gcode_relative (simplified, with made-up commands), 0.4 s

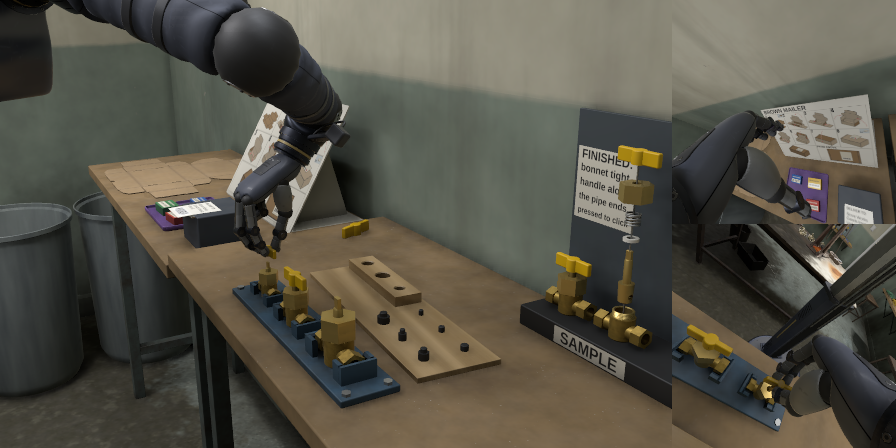R 224 -406 95, 0 -3 -100, -83 56 -1, 6, tips 15 35 124, 24 55 125, 6 56 125, -10 43 56, -22 42 51. L 580 -93 427, 0 0 -100, -100 0 0, 96, tips 15 12 123, 21 -106 124, 4 -106 125, -13 -107 122, -28 -104 102. Base. Camera -624 -1000 448, 83 47 -30, 48 -88 -3

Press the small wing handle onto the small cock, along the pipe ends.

T1 G91 G1 X-0.3 Y-1.7 Z-3.8 A0.0 B0.0 C0.0 S0.0
